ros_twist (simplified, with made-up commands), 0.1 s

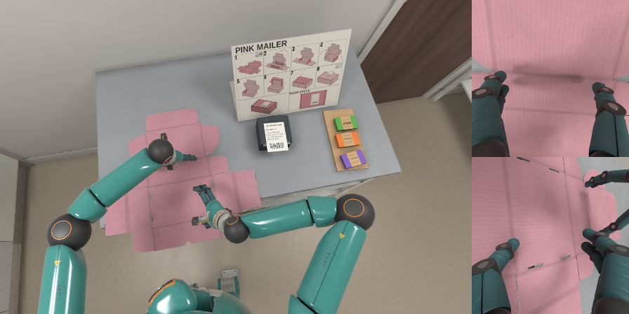R 404 -68 924, 49 44 -75, 86 -7 51, 97, tips 0 -58 147, 12 57 147, -12 57 147. L 580 9 898, 17 2 -99, 3 -100 -2, 126, tips 0 75 145, 12 -74 147, -12 -74 147. Base. Camera 253 -154 1852, 30 -7 -95, -18 -98 1

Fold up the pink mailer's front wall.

right_twist: {linear: {x: 0.000, y: 0.000, z: 0.000}, angular: {x: 0.00, y: 0.00, z: 0.00}}
right_gripper: {position: 0.103}
right_thumb: {thumb_x: 0.000, thumb_y: 0.000, thumb_z: 0.000}
right_index: {index_x: 0.000, index_y: 0.000, index_z: 0.000}
right_middle: {middle_x: 0.000, middle_y: 0.000, middle_z: 0.000}
left_twist: {linear: {x: 0.000, y: 0.000, z: 0.000}, angular: {x: 0.00, y: 0.00, z: 0.00}}
left_gripper: {position: 0.126}
left_thumb: {thumb_x: 0.000, thumb_y: 0.000, thumb_z: 0.000}
left_index: {index_x: 0.000, index_y: 0.000, index_z: 0.000}
left_middle: {middle_x: 0.000, middle_y: 0.000, middle_z: 0.000}
cmd_vel: {linear: {x: -0.125, y: 0.000}, angular: {z: 0.00}}
